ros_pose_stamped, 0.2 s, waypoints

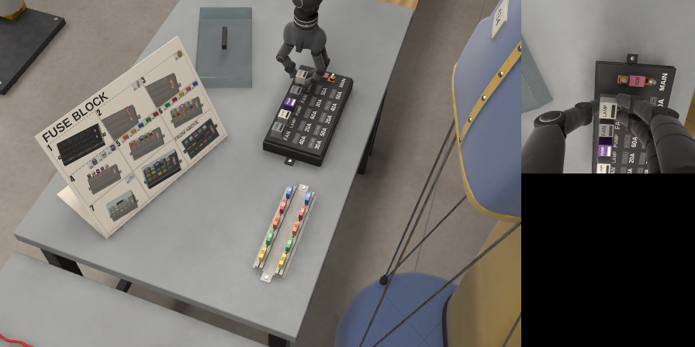R 466 -432 85, -1 0 -100, -97 26 1, 23, tips 0 -24 176, 15 22 178, -15 22 178. Base. Camera 461 738 1251, 6 -58 -81, -99 -10 0
pose: {position: {x: 0.4662, y: -0.4320, z: 0.0845}, orientation: {x: 0.609, y: -0.793, z: -0.002, w: 0.004}}
gripper: {position: 0.0234}
thumb: {thumb_x: 0.0000, thumb_y: -0.0235, thumb_z: 0.1763}
index: {index_x: 0.0152, index_y: 0.0223, index_z: 0.1782}
middle: {middle_x: -0.0152, middle_y: 0.0224, middle_z: 0.1780}
base: {forward: 0.0000, left: 0.0000, turn_left: 0.000}

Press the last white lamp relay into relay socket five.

pose: {position: {x: 0.4661, y: -0.4319, z: 0.0849}, orientation: {x: 0.610, y: -0.793, z: -0.002, w: 0.003}}
gripper: {position: 0.0081}
thumb: {thumb_x: 0.0000, thumb_y: -0.0115, thumb_z: 0.1723}
index: {index_x: 0.0152, index_y: 0.0123, index_z: 0.1752}
middle: {middle_x: -0.0152, middle_y: 0.0135, middle_z: 0.1750}
